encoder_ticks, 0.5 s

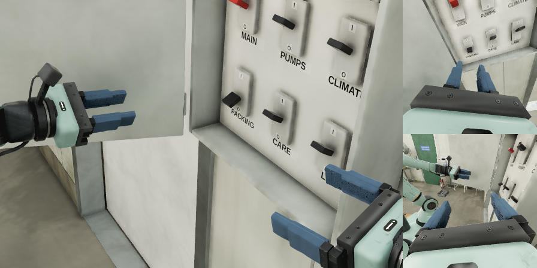R joints 17 6 16 91 62 98 62, 315 -78 1272, -18 98 -7, 95 19 24, 94. L joints 54 -56 0 142 88 54 46, 237 300 1248, 100 -1 -10, -5 -88 -47, 36. Torso joints 316. Camera -78 -437 1653, 47 73 -49, 85 -53 3
2243,2113,2231,3088,2755,3158,2758,94,2662,1416,2051,3660,3050,2667,2573,36,316

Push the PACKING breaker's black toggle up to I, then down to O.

2243,2114,2231,3087,2755,3158,2758,94,2719,1570,2254,3615,3257,2580,2040,36,316
